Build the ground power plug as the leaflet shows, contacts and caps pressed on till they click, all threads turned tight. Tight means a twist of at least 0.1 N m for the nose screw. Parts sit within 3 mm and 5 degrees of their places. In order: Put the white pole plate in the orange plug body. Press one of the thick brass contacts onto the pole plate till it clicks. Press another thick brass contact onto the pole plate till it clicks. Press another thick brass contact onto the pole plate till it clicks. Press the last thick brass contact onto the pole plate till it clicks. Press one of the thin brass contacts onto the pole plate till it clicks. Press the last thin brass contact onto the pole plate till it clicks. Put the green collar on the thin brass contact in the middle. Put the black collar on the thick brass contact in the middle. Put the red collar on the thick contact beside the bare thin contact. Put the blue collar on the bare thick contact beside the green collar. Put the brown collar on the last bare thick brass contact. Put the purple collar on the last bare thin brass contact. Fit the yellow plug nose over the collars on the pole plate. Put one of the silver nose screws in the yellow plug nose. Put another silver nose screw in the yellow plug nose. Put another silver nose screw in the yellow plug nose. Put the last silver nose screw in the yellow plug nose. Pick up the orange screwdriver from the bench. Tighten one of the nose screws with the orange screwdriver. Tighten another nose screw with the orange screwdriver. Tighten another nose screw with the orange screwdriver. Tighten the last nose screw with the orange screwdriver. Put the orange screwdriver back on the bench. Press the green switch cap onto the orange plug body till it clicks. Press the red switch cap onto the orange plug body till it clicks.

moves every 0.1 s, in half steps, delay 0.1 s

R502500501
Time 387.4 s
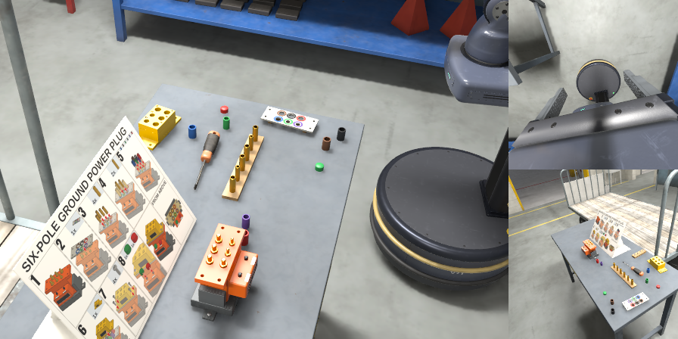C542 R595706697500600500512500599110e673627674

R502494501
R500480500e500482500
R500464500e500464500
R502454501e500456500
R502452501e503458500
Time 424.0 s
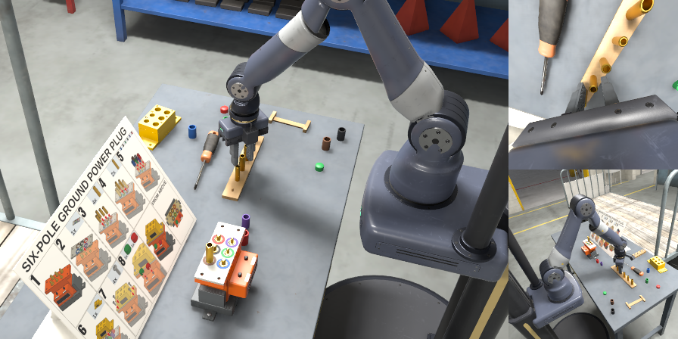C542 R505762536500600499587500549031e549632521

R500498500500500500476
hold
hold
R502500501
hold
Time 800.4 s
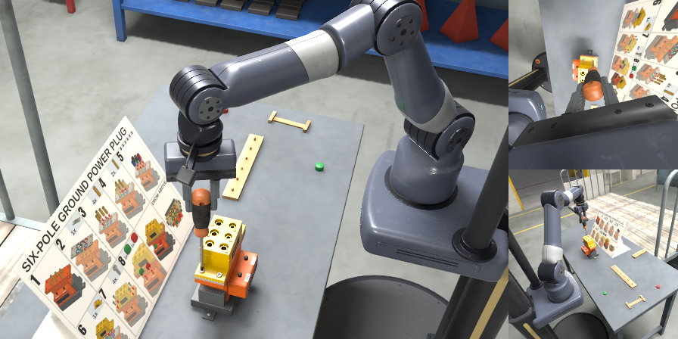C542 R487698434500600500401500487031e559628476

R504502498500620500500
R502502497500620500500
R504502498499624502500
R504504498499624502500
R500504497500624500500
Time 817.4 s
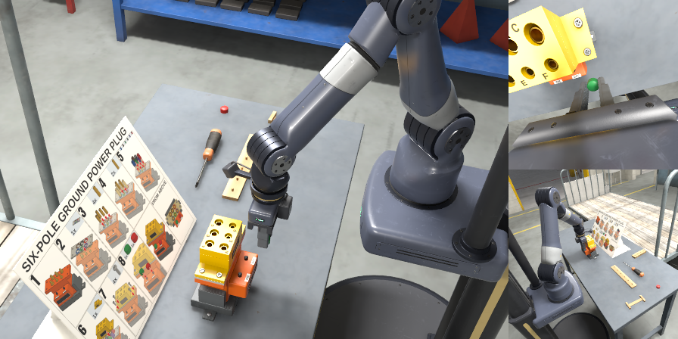C542 R515742453501600501527499596021e567621482

R453492432
R463498450
R479510472
R493518490
R500512500
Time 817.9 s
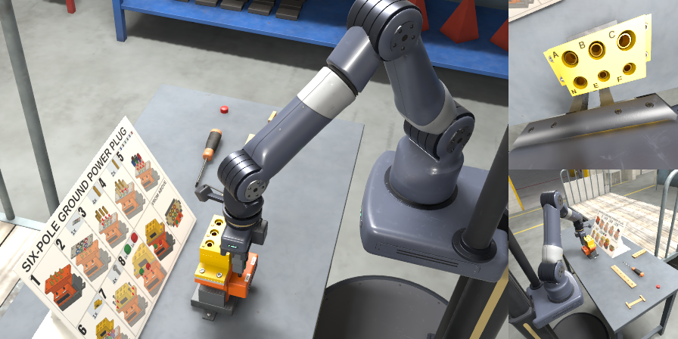C542 R505742439501600500527499596021e559629473

hold
hold
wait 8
R503510502
R502520504
R500524503
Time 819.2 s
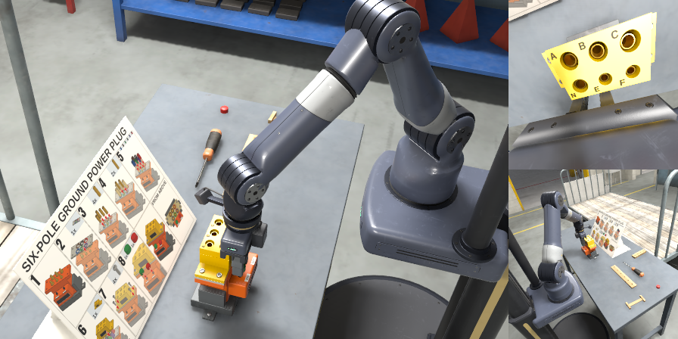C542 R505745439501600500527500596021e558630473

R502518501
R502510501
hold
hold
hold
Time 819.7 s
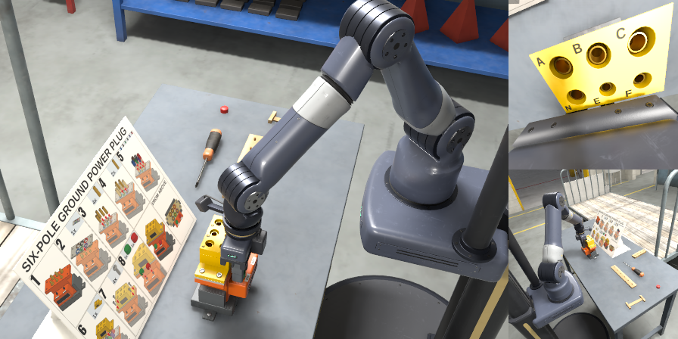C542 R505749439501600500527500596021e556631471

R502498501500500500510
R502498501500500500508
hold
hold
R502494501
R502488501
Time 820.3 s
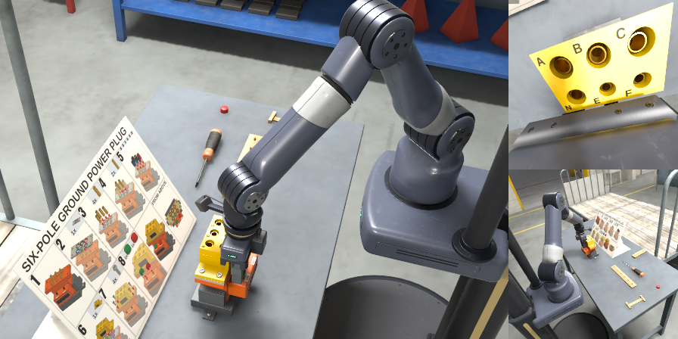C542 R505749439501600500527500596029e557631471

R500484503
R500484503
R502488501
hold
hold
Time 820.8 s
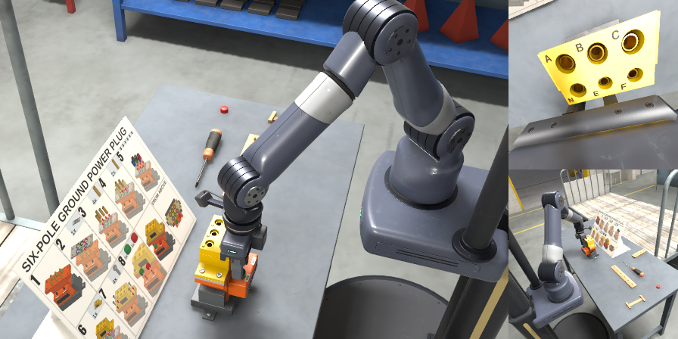C542 R505746439501600500527500596029e558630472

R502498501500500500471
hold
hold
hold
hold
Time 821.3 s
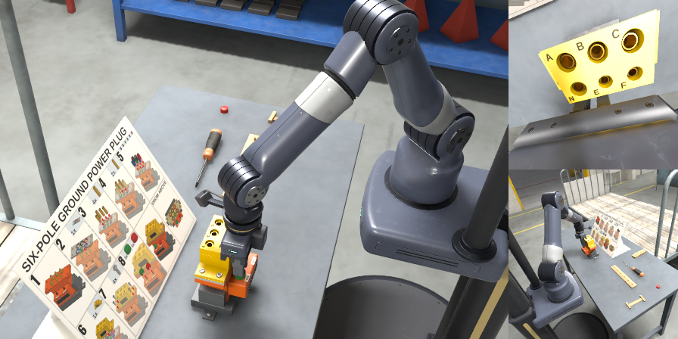C542 R505746439501600500527500596009e558630472

hold
R500500503
R500506503
R502514501
R502518501
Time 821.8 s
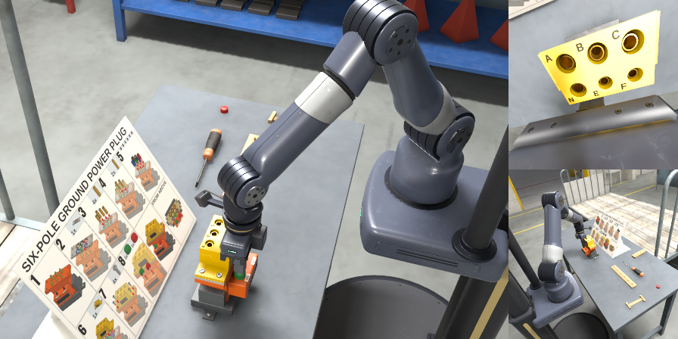C542 R505746439501600500527500596000e558630472

R502524501
R502530501
R502536501
hold
hold
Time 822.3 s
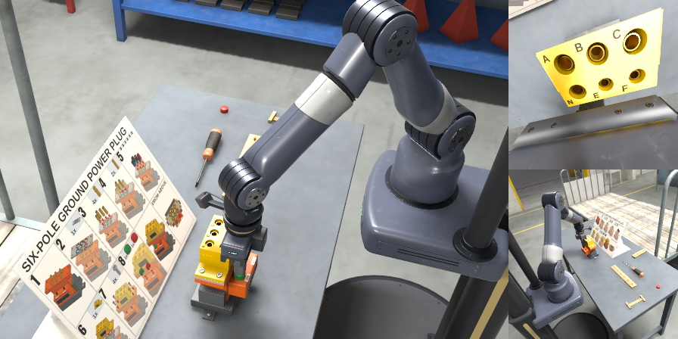C542 R505747439500600500527500596000e557631472

R502520501
R502506501
R502490501
R502470501
R502440504
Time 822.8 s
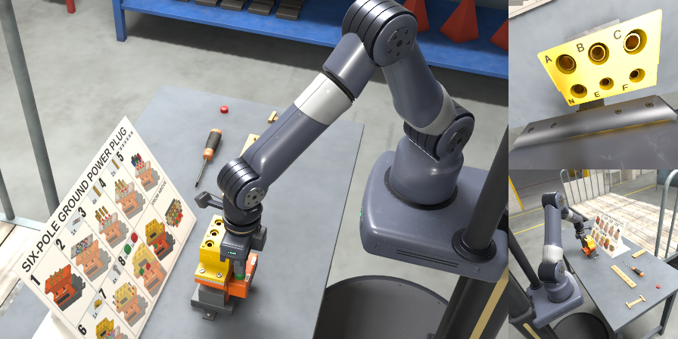C542 R505746439501600500527499596000e558631472

R502418507499500502540
R500404520
R498404536
R495424564
R492448587
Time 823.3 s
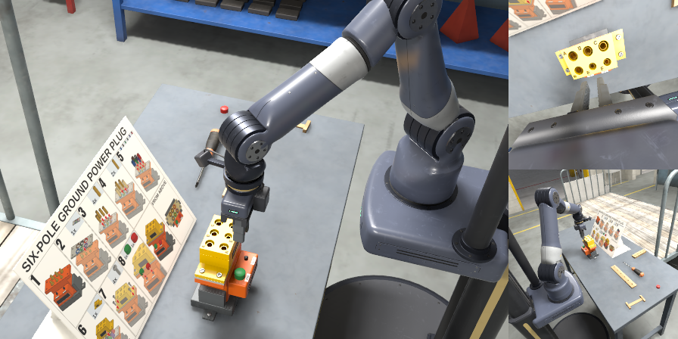C542 R504723444500600500527500596022e567622480

R492472601
R491490606
R490508607
R491522606
R492528604
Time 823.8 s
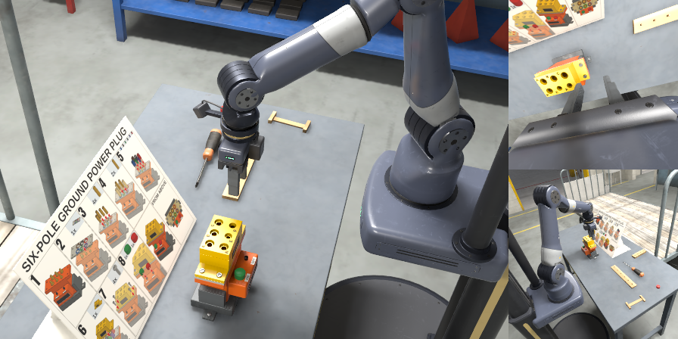C542 R502718469500600499527501596040e572617492

R491532606
R491532606
R492532604
R492532604
R491532603
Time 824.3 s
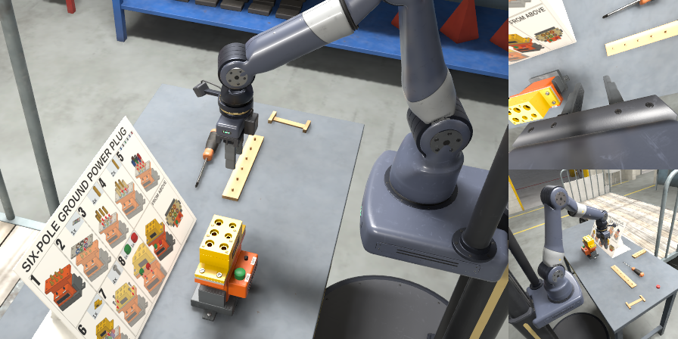C542 R500728500500600499527501596040e568618501

R491532603
R491532603
R492532604
R491532603
R492532601
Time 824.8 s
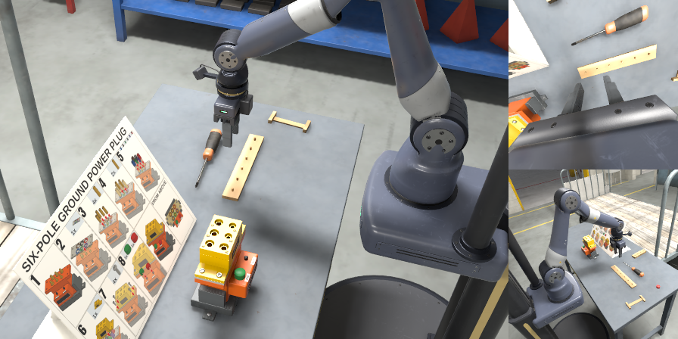C542 R498737528500600499527501596040e561623512

R491532603
R492532604
R492532601
R492530601
R491530603
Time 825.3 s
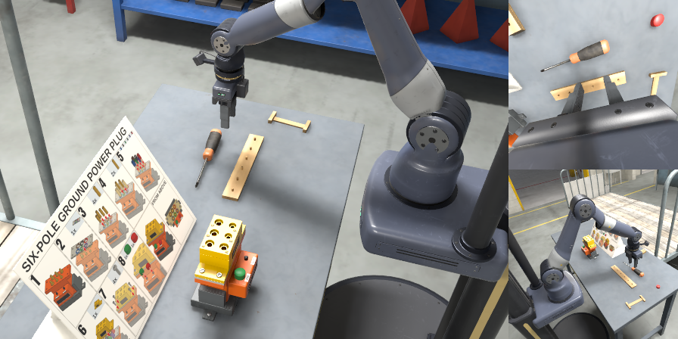C542 R495746556500600499527501596040e553631527

R491532603
R492532601
R492532601
R493530600
R494530588
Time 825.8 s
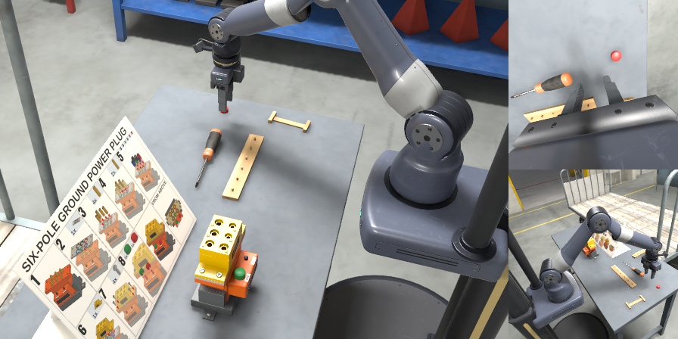C542 R493755585501600499527501596040e548644543

R494530571
R496528542
R499524514
R502512501
hold
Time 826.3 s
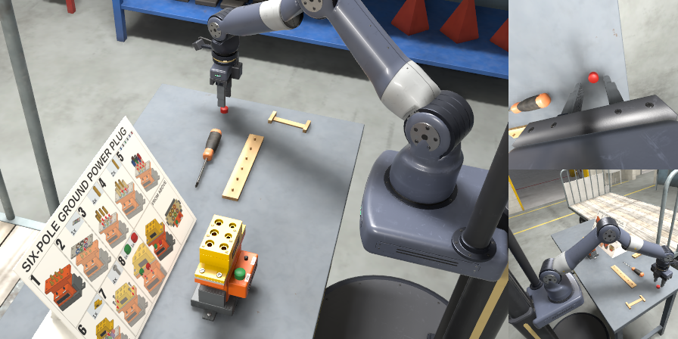C542 R492763598500600499527501596040e545656553

hold
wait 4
R502498497
hold
hold
hold
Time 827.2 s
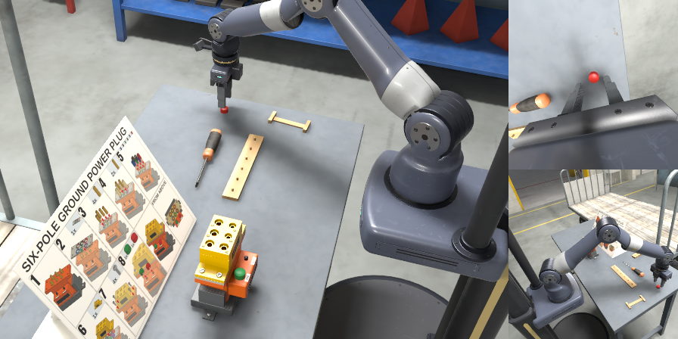C542 R492763597500600499527500596040e545655553

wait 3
R500516500
R502530501
R502534501
R502526501
R500514500
hold
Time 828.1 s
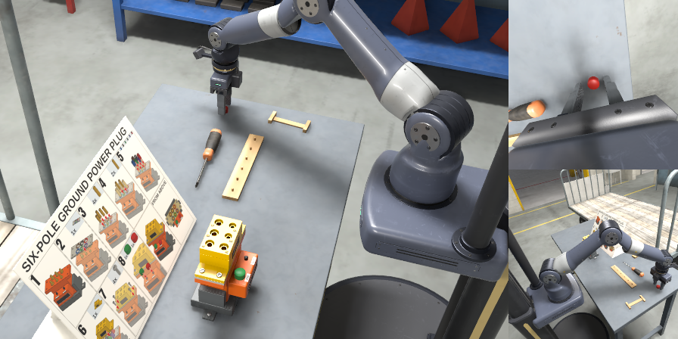C542 R492770598500600499527500596040e543660554

hold
R503500500500500500474
hold
hold
hold
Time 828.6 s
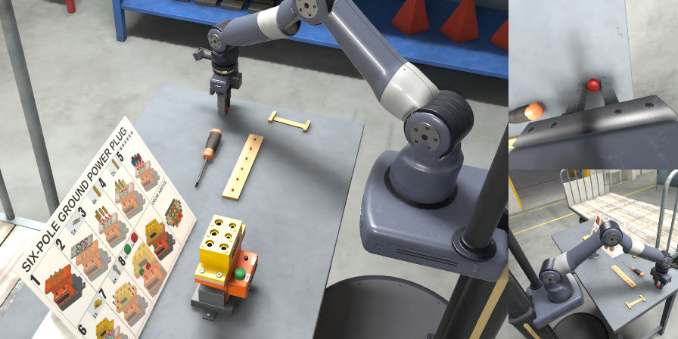C542 R492771598500600499527500596026e543660555

hold
hold
hold
R501498498500500500504
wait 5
R503482500
R504466495
R505460474
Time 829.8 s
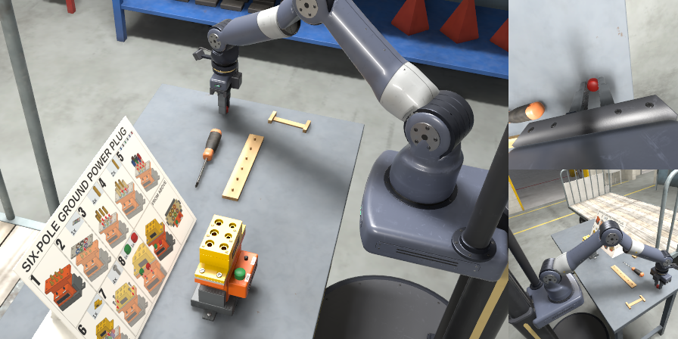C542 R492769598501600499527500596021e543659554

R507460448
R510462420
R513462402
R515464394
R516464392
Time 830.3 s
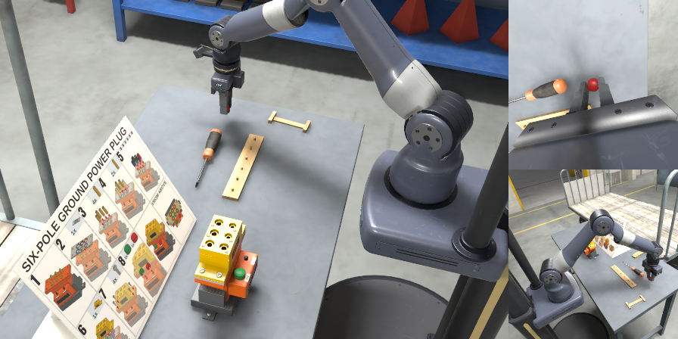C542 R493760584500600500527500596021e546646544

R515466394
R515466394
R515464394
R515464394
R515466394
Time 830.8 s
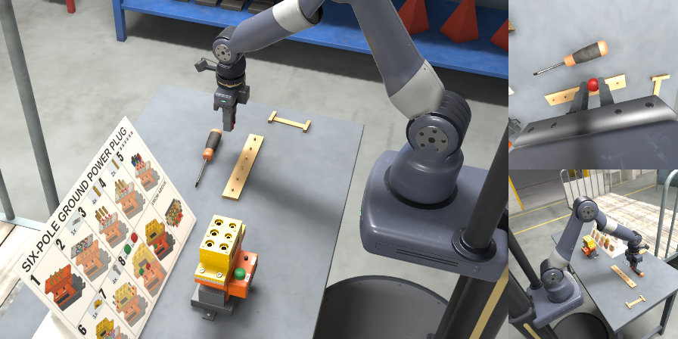C542 R497750552500600500527500596021e552632527

R515466394
R515464394
R515464394
R513466395
R513466395
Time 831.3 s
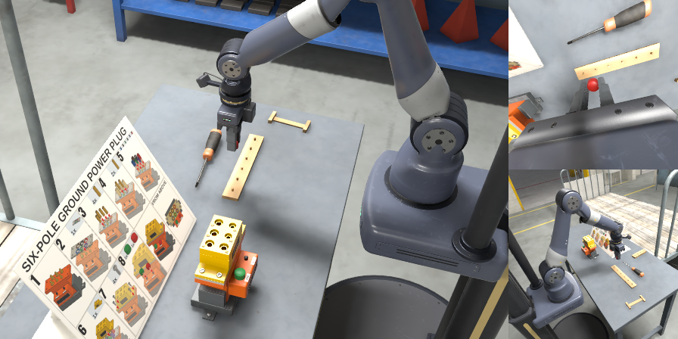C542 R500740523500600500527500596021e560623511

R515464394
R515464394
R515466396
R514466398
R513466395
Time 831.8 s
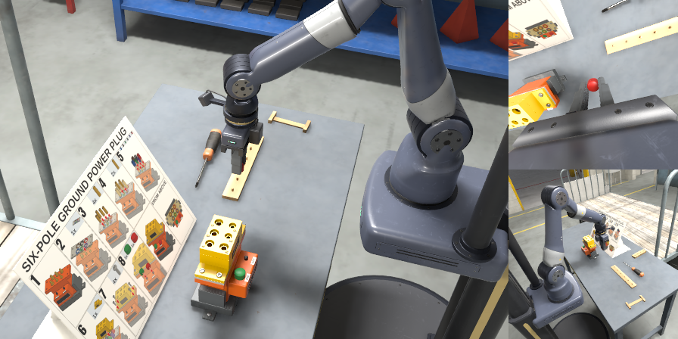C542 R503731494500600500527500596021e568619499

R513466395
R515466394
R513468395
R513484395
R512506397
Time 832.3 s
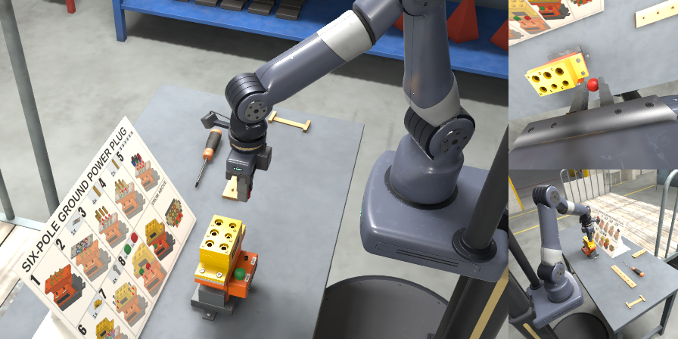C542 R506722464500600500527500596021e573618490

R511542418
R508574443
R503586482
R500580510
R499554522
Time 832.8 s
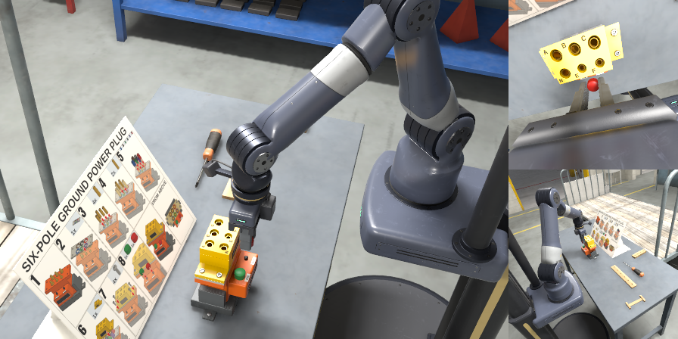C542 R508735445501600500527499596021e565623479

R500530520
R500512513
hold
hold
hold
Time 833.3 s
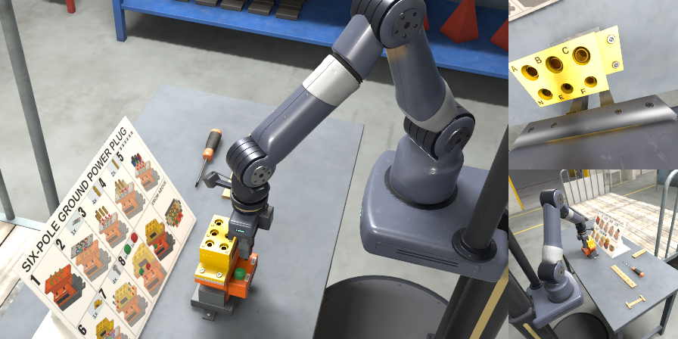C542 R508744449501600500527500596021e561626478

hold
hold
R500498503
hold
R502500504
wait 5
R500510500
R499520502
R499522502
